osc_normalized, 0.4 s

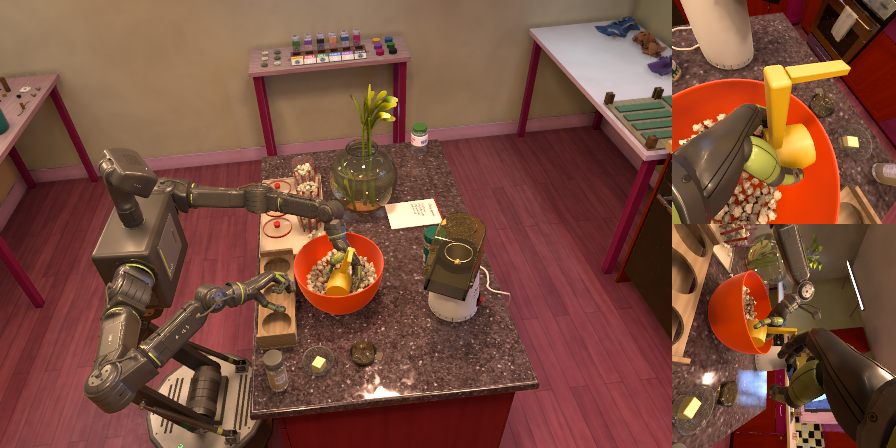R 472 -236 1168, 71 -7 -70, 34 91 25, 42, tips 15 19 124, 24 75 125, 6 76 125, -10 40 66, -21 39 59. L 616 -88 1052, -42 -58 -70, -90 20 39, 67, tips 17 -6 125, 21 -88 126, 4 -89 125, -13 -90 121, -28 -85 109. Base. Camera 671 -1177 2267, -3 75 -66, 100 -2 -7

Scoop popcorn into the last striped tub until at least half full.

[0.000, -0.005, -0.001, 0.000, 0.000, 0.000, 0.12, 0.000, 0.000, 0.000, 0.000, 0.000, 0.000, 0.000, 0.000, 0.000, 0.000, 0.000, 0.000, 0.000, 0.000, 0.000, -0.106, 0.064, -0.301, -0.087, 0.114, -0.036, -0.10, 0.000, 0.000, 0.000, 0.000, 0.000, 0.000, 0.000, 0.000, 0.000, 0.000, 0.000, 0.000, 0.000, 0.000, 0.000, 0.000, 0.000, 0.000]
